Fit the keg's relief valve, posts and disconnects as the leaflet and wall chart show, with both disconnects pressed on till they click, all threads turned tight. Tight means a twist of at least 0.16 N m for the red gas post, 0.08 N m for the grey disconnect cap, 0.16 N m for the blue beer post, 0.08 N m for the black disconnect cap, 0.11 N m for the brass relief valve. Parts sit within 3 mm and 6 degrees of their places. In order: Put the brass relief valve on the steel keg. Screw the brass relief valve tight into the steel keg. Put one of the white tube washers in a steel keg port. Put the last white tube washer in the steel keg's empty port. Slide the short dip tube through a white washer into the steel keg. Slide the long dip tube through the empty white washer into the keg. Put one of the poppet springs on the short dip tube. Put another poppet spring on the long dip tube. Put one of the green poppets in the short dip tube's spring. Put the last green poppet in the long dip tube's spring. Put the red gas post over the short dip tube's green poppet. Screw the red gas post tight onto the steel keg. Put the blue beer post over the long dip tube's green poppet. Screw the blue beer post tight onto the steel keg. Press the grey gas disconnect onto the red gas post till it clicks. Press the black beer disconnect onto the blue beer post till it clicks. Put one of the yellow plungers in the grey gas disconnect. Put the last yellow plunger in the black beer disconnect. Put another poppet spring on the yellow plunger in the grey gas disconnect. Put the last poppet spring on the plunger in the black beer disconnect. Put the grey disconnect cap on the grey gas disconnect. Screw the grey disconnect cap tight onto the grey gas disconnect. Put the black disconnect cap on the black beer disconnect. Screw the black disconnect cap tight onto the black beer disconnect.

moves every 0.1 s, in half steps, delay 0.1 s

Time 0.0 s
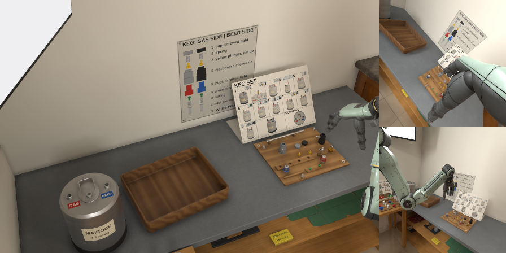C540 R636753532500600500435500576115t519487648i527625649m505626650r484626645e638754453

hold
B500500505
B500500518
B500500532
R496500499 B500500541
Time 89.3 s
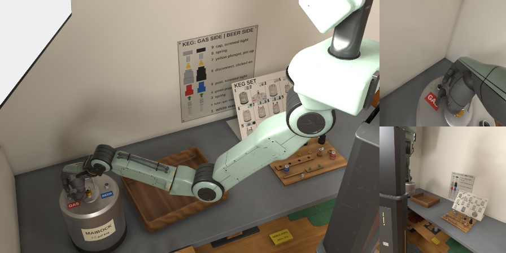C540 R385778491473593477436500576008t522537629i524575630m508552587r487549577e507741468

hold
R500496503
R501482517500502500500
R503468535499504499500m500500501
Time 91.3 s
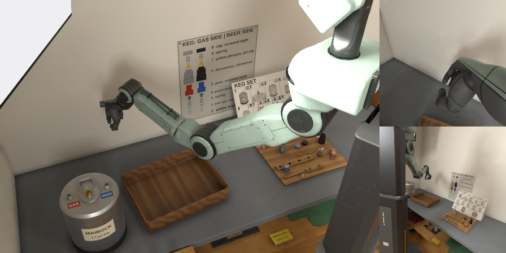C540 R417765575478597488463504593008t522537629i524576630m508552589r487549579e510729503

R582500568501510496500
R583500569503510494500
R583500569503510494500
R582500568500512494500
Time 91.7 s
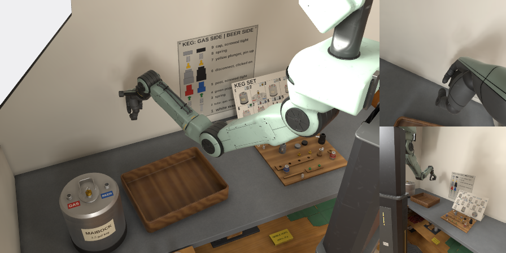C540 R435765591481598490471504596008t522537629i524576630m508552589r487549579e518731509

R582500568500512494500
R583500569501510496500
R584502565501510496500
R588506560501510496500
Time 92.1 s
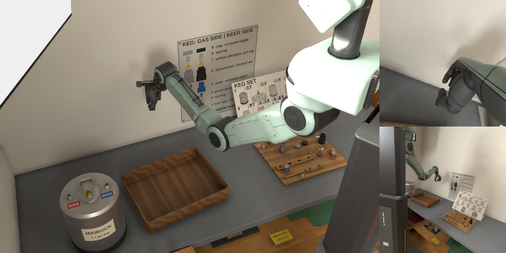C540 R454765606483598492479505598008t522537629i524576630m508552589r487549579e525730516

R591512555503512494500
R595518547503512494500
R597526536501512496500
R598532526501512496500
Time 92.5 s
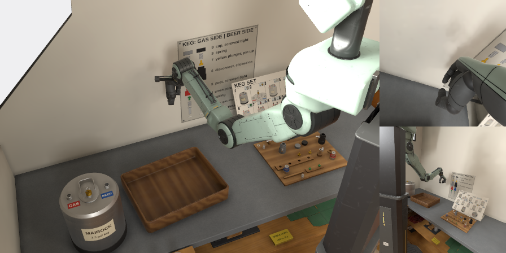C540 R473768616486599494487504599008t522537629i524576630m508552589r487549579e531732518

R597536517503510494500
R597542509503510494500
R595548502501512496500
R595550496501512496500
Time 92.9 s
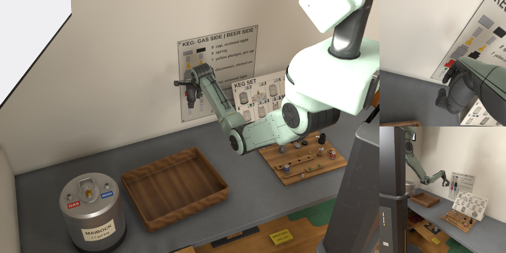C540 R498779619489599496497503600008t522537629i524576630m508552589r487549579e544740515

R595550494500510494500
R595550494500510494500
R593550495501510496500
R593552495501510496500
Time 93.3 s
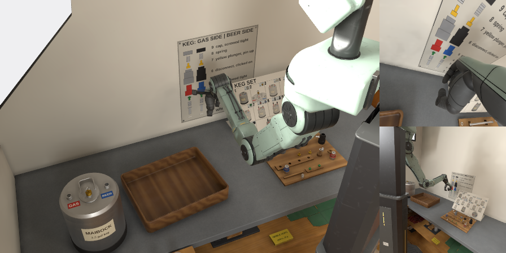C540 R519790618491600497505503600008t522537629i524576630m508552590r487549579e553747508

R595550494501510496500
R595550494501510496500
R595550494501512493500
R595550496501512493500
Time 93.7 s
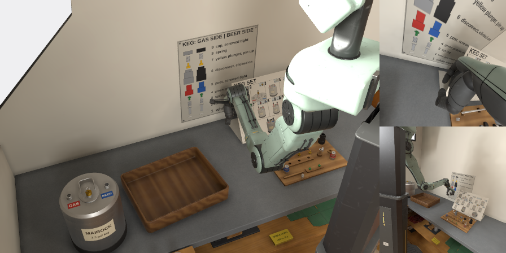C540 R538800617494600499512502599008t522537629i524576630m508552590r487549579e559750504

R593550495501510496500
R595550494501510496500
R595552494501510496500
R590552495503510494500
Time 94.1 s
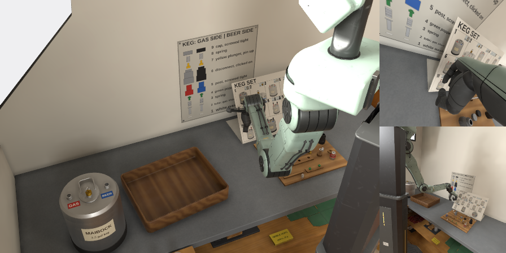C540 R559811616497600499520501598008t522537629i524576630m508552590r487549579e566753500

R573554496501510496500
R554558497501506496500
R528548498
R507532498501502499500
